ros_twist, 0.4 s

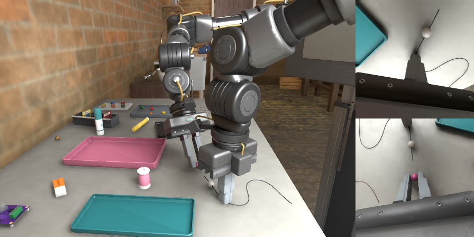R 553 -24 25, -1 52 -86, 100 2 0, 15. L 557 110 14, 0 -3 -100, -99 -15 0, 0. Base. Camera 808 463 331, -37 -87 -33, -92 40 -2

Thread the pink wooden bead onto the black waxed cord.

right_twist: {linear: {x: 0.000, y: 0.005, z: -0.015}, angular: {x: 0.00, y: 0.00, z: 0.00}}
right_gripper: {position: 0.010}
left_twist: {linear: {x: 0.000, y: 0.000, z: 0.000}, angular: {x: 0.00, y: 0.00, z: 0.00}}
left_gripper: {position: 0.000}
cmd_vel: {linear: {x: 0.000, y: 0.000}, angular: {z: 0.000}}
